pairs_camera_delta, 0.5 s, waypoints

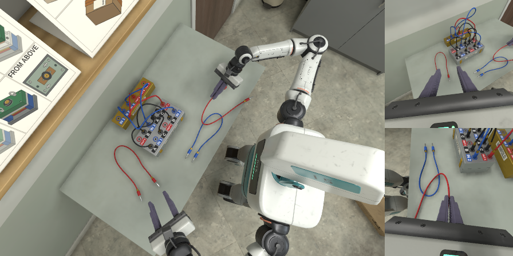R 112 -166 1063, -41 56 72, -69 -71 16, 5. L -119 257 730, -41 -40 82, 81 -57 13, 50. Base. Camera 1085, 0 -22 -97

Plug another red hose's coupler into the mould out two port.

R: position x=-10 y=+14 z=-193 rotation rx=-9.2 ry=-9.0 rz=+3.6 grip=-4 | L: position x=+0 y=+0 z=+0 | base forward=+0 left=+0 turn_left=+0.0
